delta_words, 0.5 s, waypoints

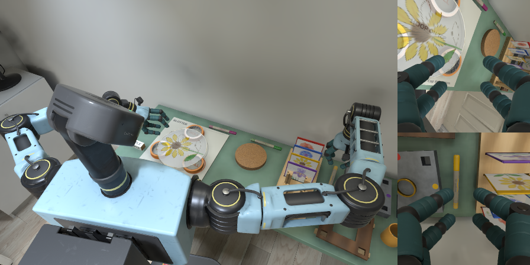R 421 762 528, -2 100 1, -87 -3 48, 22, tips 19 -19 131, 19 19 131, -19 19 131, -19 -19 131. L -228 715 717, 68 73 8, 73 -68 -2, 44, tips 19 30 131, 19 -30 131, -19 -30 131, -19 30 131. Base. Camera 923, -7 73 68, 99 10 0

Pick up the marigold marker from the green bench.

R right 22 down 66 near 2 cw 4 tipright 1 open 1i500501500m500501500r500500500 L right 22 up 14 tipaway 14 cw 14 tipright 3 close 1t500500500i500500500m500500500r500500500 B500500500
